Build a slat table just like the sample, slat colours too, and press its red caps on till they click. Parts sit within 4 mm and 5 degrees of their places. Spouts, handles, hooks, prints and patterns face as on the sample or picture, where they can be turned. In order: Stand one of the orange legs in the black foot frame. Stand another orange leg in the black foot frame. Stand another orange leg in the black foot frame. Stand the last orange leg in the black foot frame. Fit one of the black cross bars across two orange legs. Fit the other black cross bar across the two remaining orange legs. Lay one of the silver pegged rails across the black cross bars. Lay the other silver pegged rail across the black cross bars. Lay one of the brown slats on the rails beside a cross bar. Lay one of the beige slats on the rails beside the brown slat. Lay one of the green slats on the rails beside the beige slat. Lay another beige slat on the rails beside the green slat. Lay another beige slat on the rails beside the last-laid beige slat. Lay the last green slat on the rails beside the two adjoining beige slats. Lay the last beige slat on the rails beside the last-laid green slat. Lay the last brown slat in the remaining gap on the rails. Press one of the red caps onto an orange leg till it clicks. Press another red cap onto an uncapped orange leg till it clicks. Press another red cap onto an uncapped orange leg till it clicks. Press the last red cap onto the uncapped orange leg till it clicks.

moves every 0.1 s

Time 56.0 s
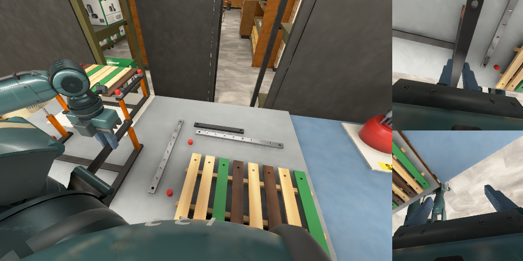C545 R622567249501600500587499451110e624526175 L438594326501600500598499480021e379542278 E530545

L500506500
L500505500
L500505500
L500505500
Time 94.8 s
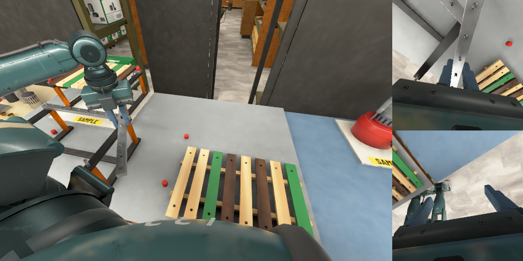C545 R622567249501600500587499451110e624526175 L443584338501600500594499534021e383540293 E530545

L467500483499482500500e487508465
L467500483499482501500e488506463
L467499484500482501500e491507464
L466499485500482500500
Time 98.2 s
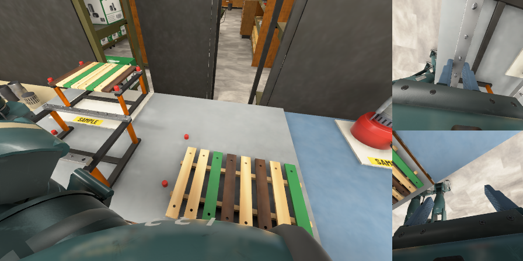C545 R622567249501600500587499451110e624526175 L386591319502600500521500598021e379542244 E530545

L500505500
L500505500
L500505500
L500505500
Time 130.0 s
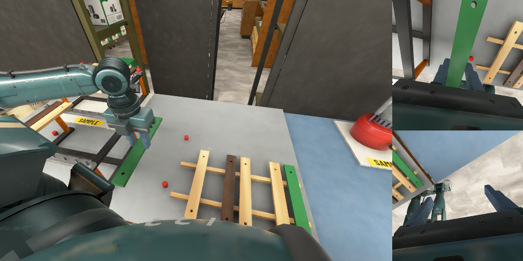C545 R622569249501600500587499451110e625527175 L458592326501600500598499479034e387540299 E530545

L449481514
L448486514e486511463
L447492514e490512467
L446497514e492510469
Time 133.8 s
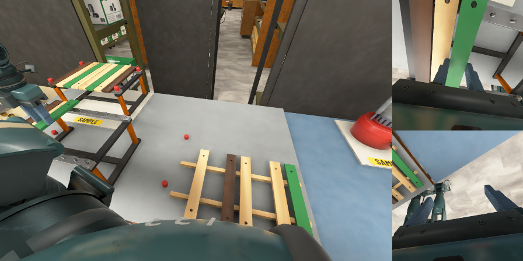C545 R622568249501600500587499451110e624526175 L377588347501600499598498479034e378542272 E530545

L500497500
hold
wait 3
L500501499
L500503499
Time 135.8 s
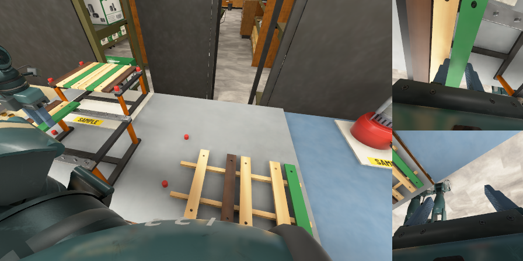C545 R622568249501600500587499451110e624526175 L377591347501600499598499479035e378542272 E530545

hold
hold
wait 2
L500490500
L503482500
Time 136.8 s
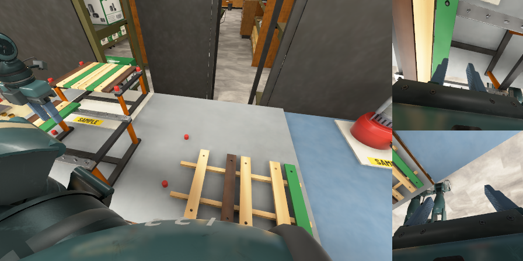C545 R622568249501600500587499451110e624526175 L390585345501600499598499479040e377541271 E530545

L552506490e501504504
L553506490
L553506489500500500500
L553507488
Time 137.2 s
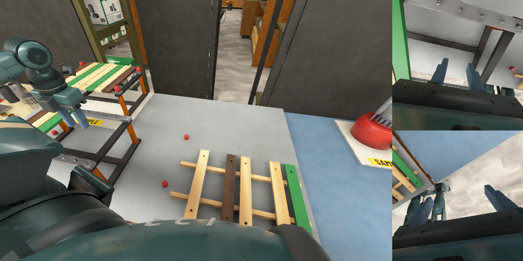C545 R622568249501600500587499451110e625526175 L409587341501600499598499479040e378542274 E530545

L552507488
L552506488e505500522
L552506486e507500526
L552506486e509499529
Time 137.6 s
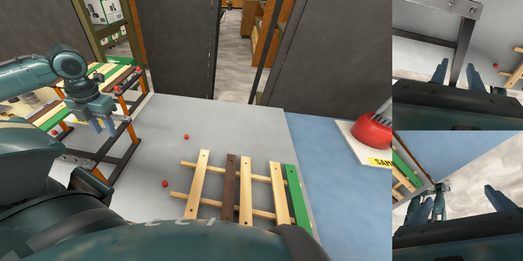C545 R622568249501600500587499451110e624526175 L435590334500600499598500479040e380541283 E530545

L551506485500500499500
L551506485
L551507484
L551508484
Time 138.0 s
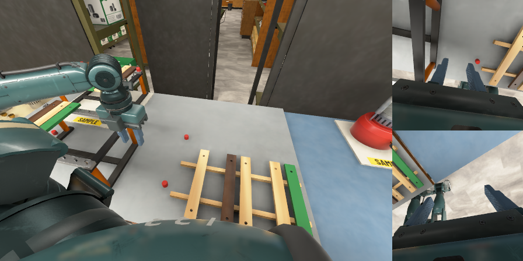C545 R622568249501600500587499451110e624526175 L457593328500600499598500479040e387540300 E530545

L551508483
L550508482
L550508481501500499500
Re500500501 L550508481e549499541
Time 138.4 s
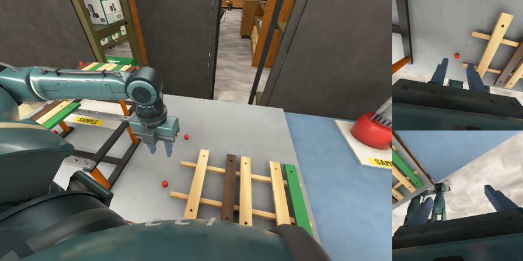C545 R622568249501600500587499451110e624526175 L479597320500600499598500479040e403540320 E530545

L550507480e554498538
L550507480
L549508479
L549508478
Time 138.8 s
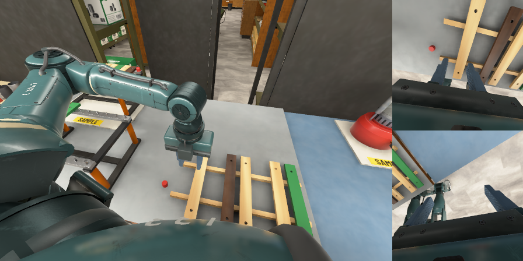C545 R622568249501600500587499451110e624526175 L500600311499600499598501479040e428540335 E530545

L548507478
L548507477499500499500e561505508
L548508476e560503503
L546508476
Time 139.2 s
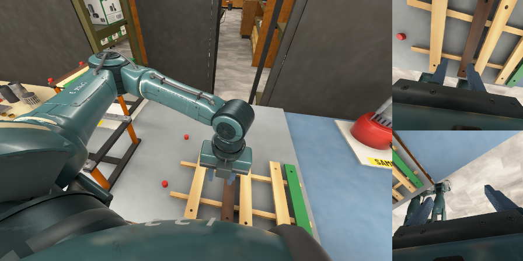C545 R622568249501600500587499451110e625526175 L520603301499600499598501479040e455543339 E530545

L541506478
L535505482
L526504486
L519503490500500500500
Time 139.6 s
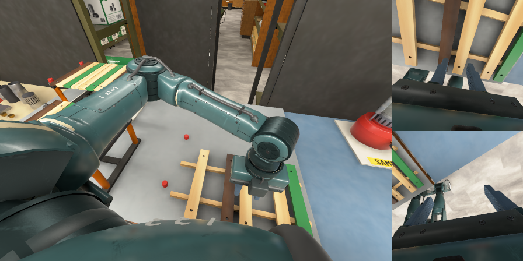C545 R622568249501600500587499451110e624526175 L536606293499600499598501479040e474545336 E530545

L510501495
hold
hold
hold
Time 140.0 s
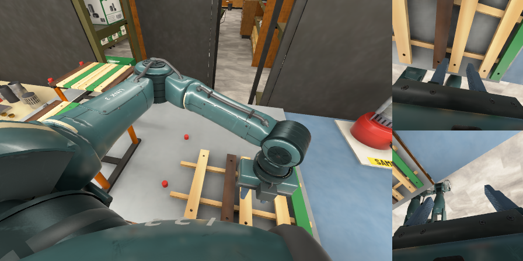C545 R622568249501600500587499451110e625526175 L538606292499600499598501479040e477546335 E530545

hold
L501506506
L502513513
L504519519
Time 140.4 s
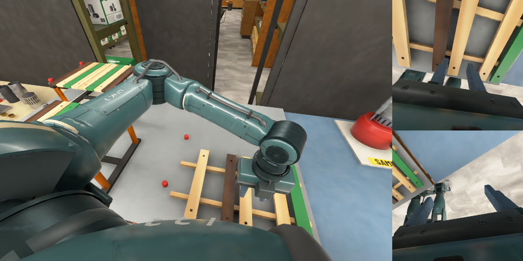C545 R622568249501600500587499451110e625526175 L539609295499600499598500479040e476547336 E530545

L505522522
L505523522
L503522519
L503519514
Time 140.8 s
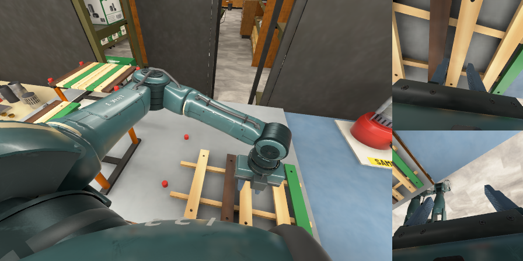C545 R622568249501600500587499451110e625526175 L541618304499600499598501479040e473552336 E530545

L502517508e500506499
L501514504e501504499
L500511501e501504499
L500506500
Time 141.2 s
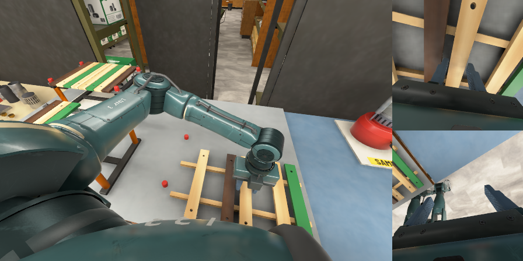C545 R622568249501600500587499451110e624526175 L541624306499600499598500479040e473554335 E530545

hold
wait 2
L500500500500500500460
hold
hold
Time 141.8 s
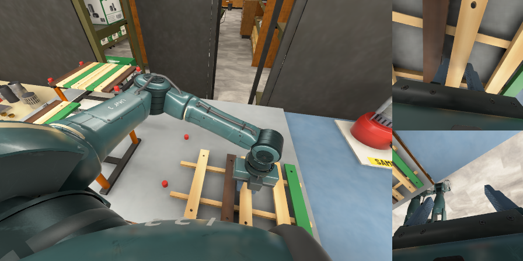C545 R622568249501600500587499451110e624526175 L541625306499600499598500479035e473554335 E530545

hold
hold
hold
L500490499
L498481500
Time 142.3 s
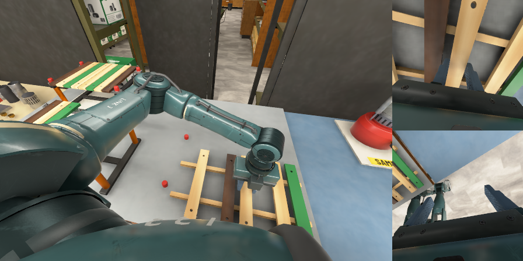C545 R622568249501600500587499451110e624526175 L541622306500600499598500479034e473554335 E530545

L488474503
L475473507
L462477510
L454482512500500500500e452486506
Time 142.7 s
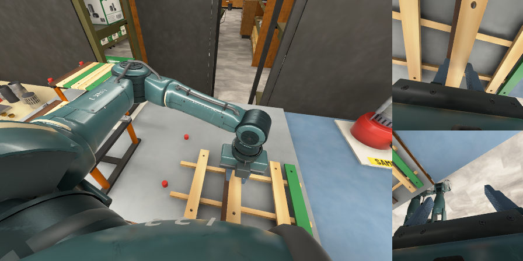C545 R622568249501600500587499451110e624526175 L529612309500600499598500479034e462548338 E530545

L452485512e447486503
L452485513e447488498
L451485513e444488494
L450484513
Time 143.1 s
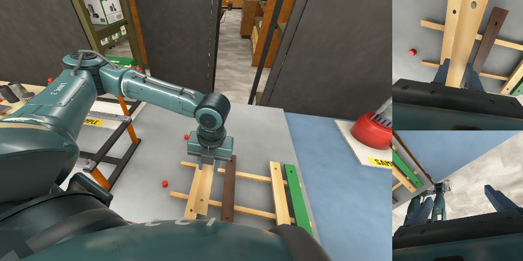C545 R622568249501600500587500451110e625526175 L508605314500600499598499479034e439542337 E530545

L450484512
L451483512
L451485513
L451485513
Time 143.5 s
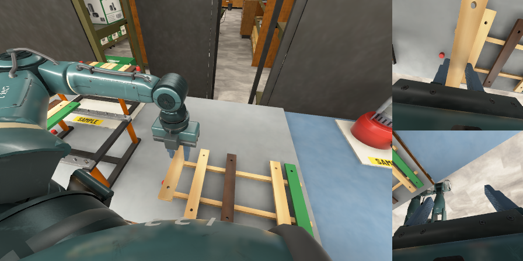C545 R622567249501600500587499451110e624526175 L489599319501600499598499479034e414539328 E530545

L451484513
L451484512
L451484512501500501500
L451485512
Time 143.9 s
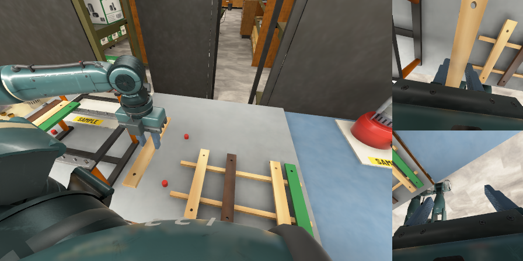C545 R622567249501600500587499451110e624526175 L465591325501600500598499479034e394539310 E530545

L451485512
L451485513
L450486513
L450488513
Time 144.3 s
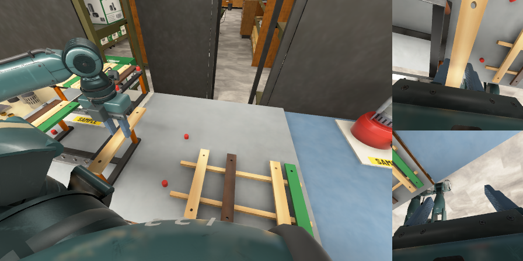C545 R622567249501600500587499451110e624526175 L444585330501600500598499479034e383540291 E530545

Re501500500 L449493512e489507467
L449497512e493508472
L450500513e495505476
L449500513e496504479
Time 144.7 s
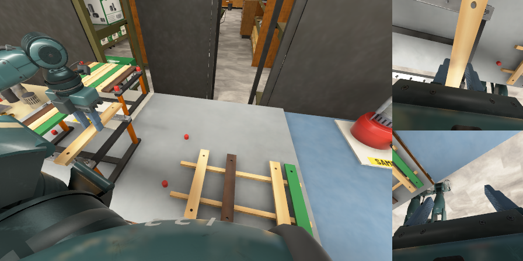C545 R622568249501600500587499451110e625527175 L422584336501600500598499479034e379544277 E530545

L448500513500500501500e497502483
L448501513e498502487
L449501513
L452501512500500500500
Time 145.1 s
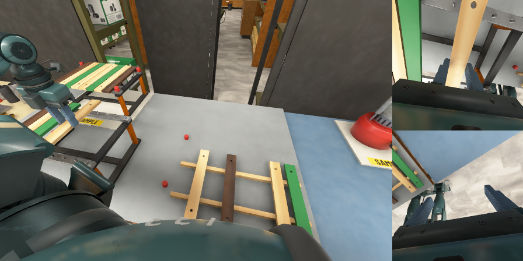C545 R622568249501600500587499451110e625527175 L400585341501600500598499479034e378545271 E530545

L456501511
L464502509
L477507507
L490510504e500502500
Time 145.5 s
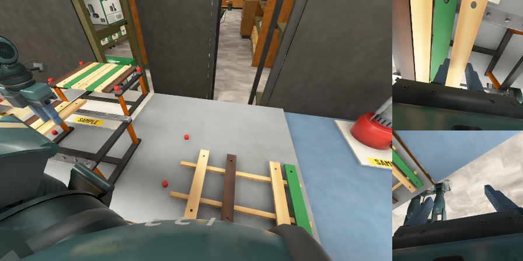C545 R622568249501600500587499451110e625527175 L387587345502600500598499479034e378544270 E530545

L497508501e500503499
Le500502499
hold
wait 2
L500501501
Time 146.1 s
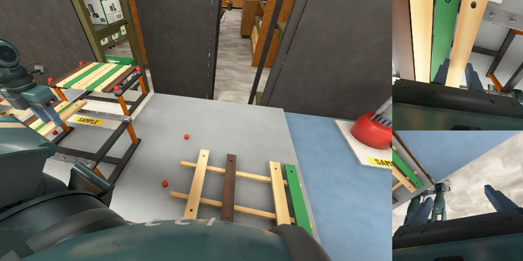C545 R622568249501600500587499451110e625527175 L386588345501600500598499479034e377544270 E530545

L500502501
L500503500
L500504500
L500505500
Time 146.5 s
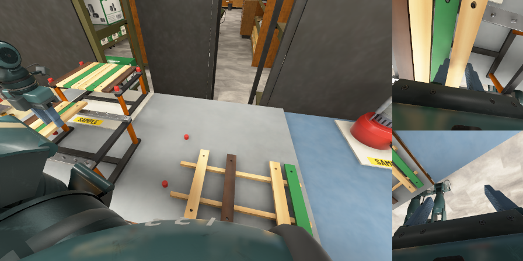C545 R622568249501600500587499451110e625527175 L386589345501600500598499479034e377544270 E530545

L500506500
L500504500
L500502500
hold
hold
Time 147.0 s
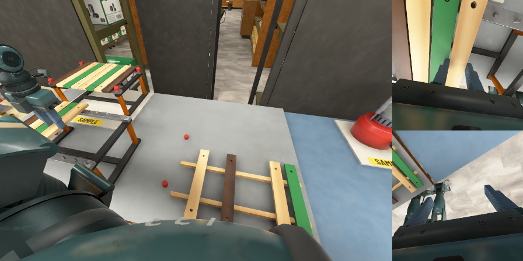C545 R622568249501600500587499451110e625527175 L386591345501600500598499479034e377544270 E530545

L500501499500500500510
L500501499500500500506
hold
hold
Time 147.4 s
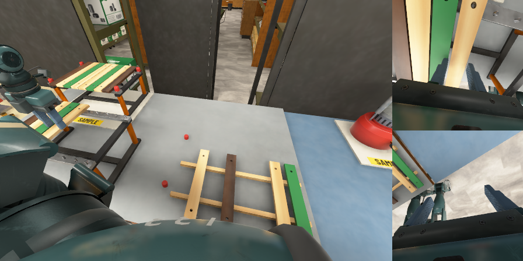C545 R622568249501600500587499451110e625527175 L386591345501600500598499479040e377544270 E530545

hold
hold
L500491500
L503482501
L519483502
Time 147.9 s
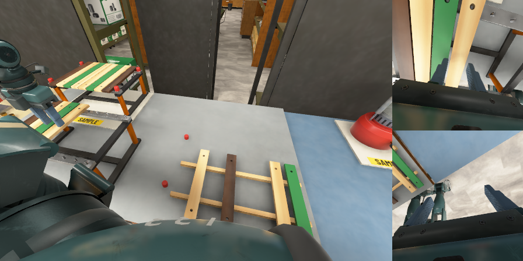C545 R622568249501600500587499451110e625527175 L387587345501600500598499479040e378544271 E530545

L536491502
L548499502e502500513
L552505500e503503515
L554507498
